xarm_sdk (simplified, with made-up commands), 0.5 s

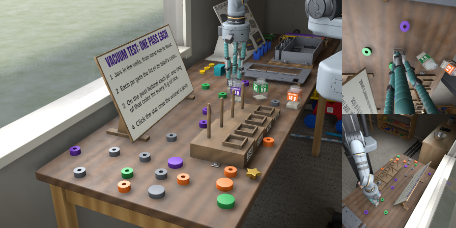R 609 -142 80, 1 1 -100, -47 -88 -1, 33. Base. Camera -234 1090 590, 63 -65 -42, -73 -68 -4
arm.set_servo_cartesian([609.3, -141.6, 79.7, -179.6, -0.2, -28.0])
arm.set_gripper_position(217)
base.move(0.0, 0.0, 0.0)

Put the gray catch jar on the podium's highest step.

arm.set_servo_cartesian([607.9, -138.5, 112.0, -179.5, -0.3, -28.0])
arm.set_gripper_position(177)
